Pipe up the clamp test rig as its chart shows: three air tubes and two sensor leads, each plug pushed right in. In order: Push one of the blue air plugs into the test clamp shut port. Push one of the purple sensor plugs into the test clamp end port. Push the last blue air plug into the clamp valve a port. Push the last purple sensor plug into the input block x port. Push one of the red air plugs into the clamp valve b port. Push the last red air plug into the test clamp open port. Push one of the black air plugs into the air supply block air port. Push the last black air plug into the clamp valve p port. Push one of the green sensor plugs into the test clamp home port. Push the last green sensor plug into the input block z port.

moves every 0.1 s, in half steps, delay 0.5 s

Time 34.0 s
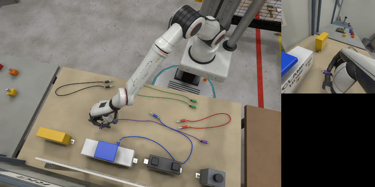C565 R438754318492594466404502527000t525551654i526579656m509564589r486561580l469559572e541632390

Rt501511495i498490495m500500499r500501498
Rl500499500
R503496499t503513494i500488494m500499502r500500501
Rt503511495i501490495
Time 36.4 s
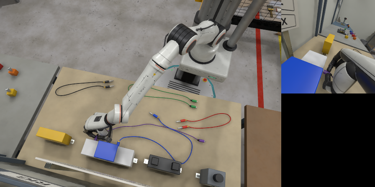C565 R434755303491595471404500529000t524551654i526579657m509565587r485562578l468560571e538645379

R504496497t504517491i503484491
R505496503t501505498i501495498
R507496504t500499500i500501500l500500501
Rt500498500i500501500l500500501
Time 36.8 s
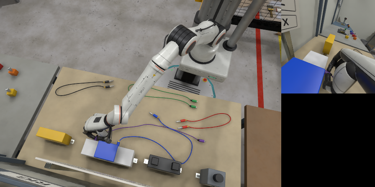C565 R433755301491595471404500529000t524552654i526579656m509564588r485561579l469560571e538646379

Rt500497500i500501500l501500500
R506498501t500497500i500501499l501500500
Rt499494500i499507499m500499503r500499502l501499502
R505496503t500492500i499510498m500498509r500498506l501497504
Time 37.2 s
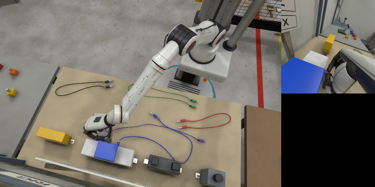C565 R434755302491595470404500529000t525551654i526580657m509564589r485561579l469560571e538645379

R507486517t500495500i499510499m500497511r500497510l501497508
R508476531i499504500m500498510r500499507l501499505
R511470544i500500501m499500507r500499503l501500503
R513468545i500498501m499501505r500500503l501500502
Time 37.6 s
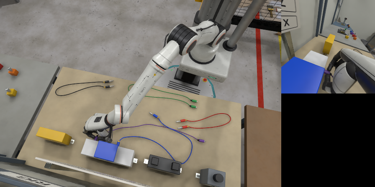C565 R434755302491595470404500529004t525548654i525583657m509564589r486561579l468559572e538644379

R512452542495502502500l500500502
R514440534487504502500r500500503l500500502
R516442522478506504500m500500501r500500503l500500502
R518450514470508502500l501500502
